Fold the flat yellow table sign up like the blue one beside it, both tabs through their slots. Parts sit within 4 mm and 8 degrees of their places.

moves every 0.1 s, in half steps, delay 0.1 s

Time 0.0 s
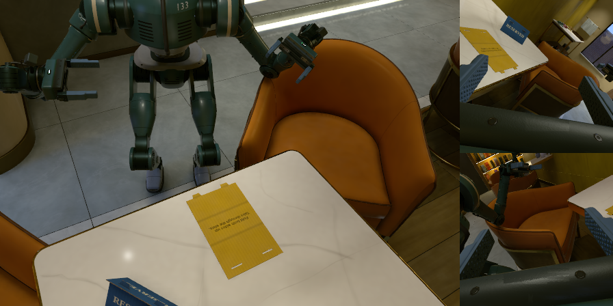C546 R423640453598507518517515403110e355682501 L553641479447507415422458546110e559695568

hold
B503499501
B510496504
B520491507
B531486511
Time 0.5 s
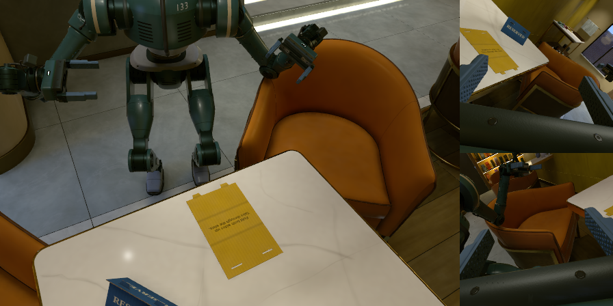C546 R423640450598507519518515403110e355682499 L553641477448507415421458545110e559695567

B540482514
B548479518
B554477520
B559475522
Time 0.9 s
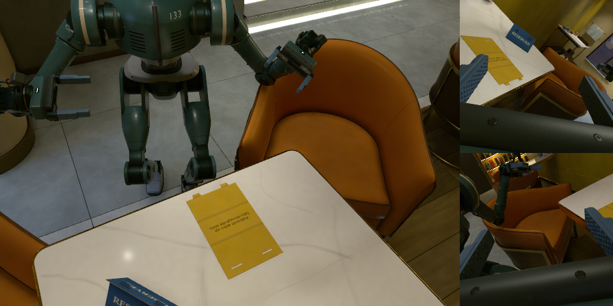C546 R423640431597507523522515404110e353682478 L551641463451507413419458542110e553695554

B562473522
B563473523
B563473523
B560474522
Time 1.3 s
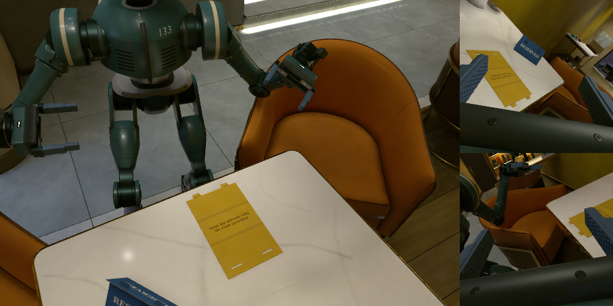C546 R424641401595507530528516405110e351682445 L550641442457507410417458536110e546695534

B556476520
B550479518
B544481516
B535485513
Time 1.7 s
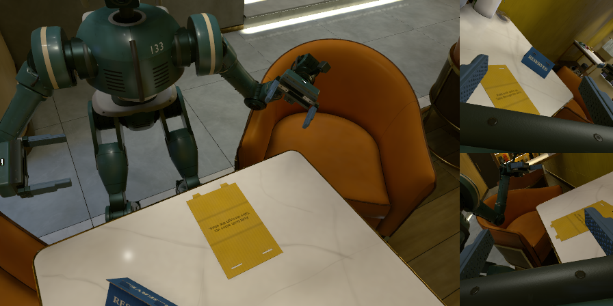C546 R426641376593507535534516407110e352682414 L550642424463507408415458531110e541695514

B525489509
B515493506
hold
hold
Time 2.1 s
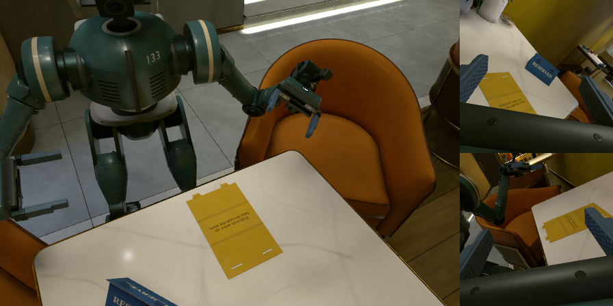C546 R428641365592507538536516408110e352682399 L551642416465507407414458529110e539695505

hold
hold
hold
hold
R518508503498500502460 L494514487508498499460
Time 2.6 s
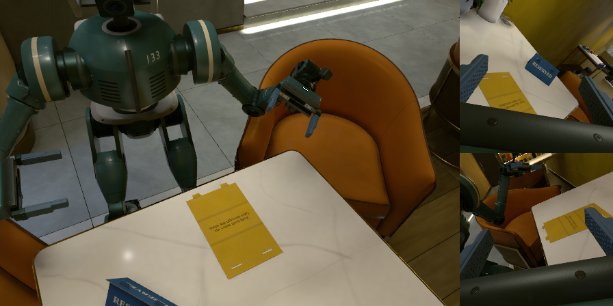C546 R428640365592507538536515408110e352682399 L551641417465507407414458529110e539695505

R538518506495498505460 L486530472516496499460
R559530509493496509460 L476548458525494498460
R575540510490496513460 L469562451533492499460
R593550511488496514460 L460574447541488498460
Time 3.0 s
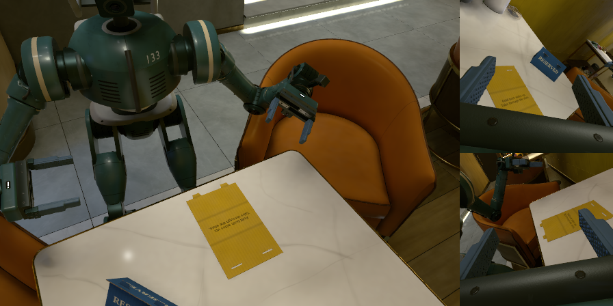C546 R435644366592512539537514408092e355683397 L548647411467517407413456523089e540694506

R603560512487494516460 L453582448545488497460
R605566512485494516460 L446584455547488497460e553454484
R604568510485494518460 L441582464549488498500e558452467
R604570508485494518460 L437578478549486496500e558450452
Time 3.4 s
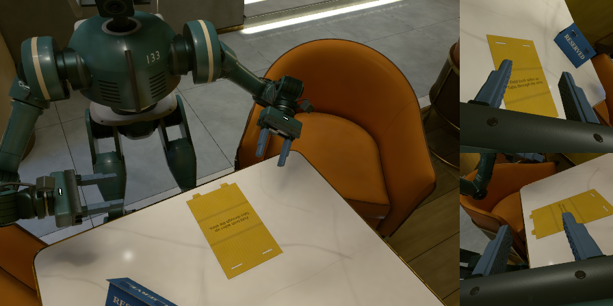C546 R456656369588525541540509409056e366684393 L538664400475545414411454502053e549686506

R604574508485494518460 L434572492549486496500e551454435
R600576508485496516462 L431566503549486498500e533472418
R596576505485496516500 L427560513549488498500e514496401
R588574504485496516500 L428552521545488497500
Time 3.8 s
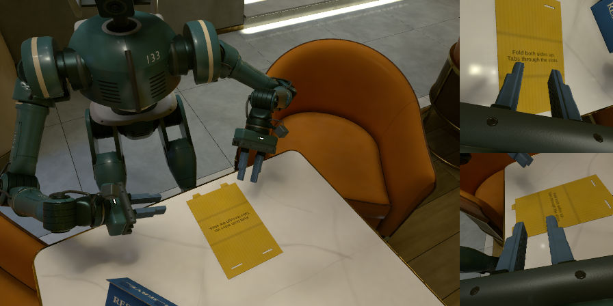C546 R477671371582540542543505410020e380683389 L524679397484573434411459477031e559677493

R581570503487496516500 L431542526543490497500
R569560501490496513500 L437532529537492498500e483508416
R557552499490496511500 L445524528531494499500e488496433
R543540499493498509500 L456518525524494500500e496488449
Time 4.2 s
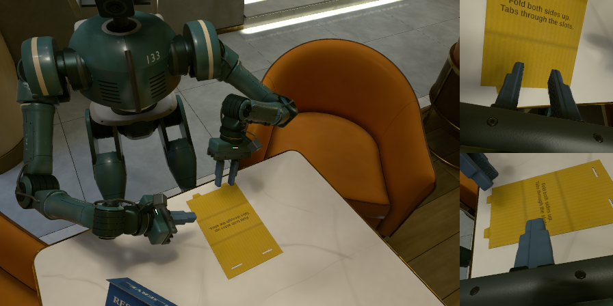C546 R494685372575552541547502412000e393682388 L510688402490590457413471460031e557680473

R530530501495500507500 L467512519518496499500e500484460
R516516499497500504500 L482506511510498500500e501488478
R506506499
hold
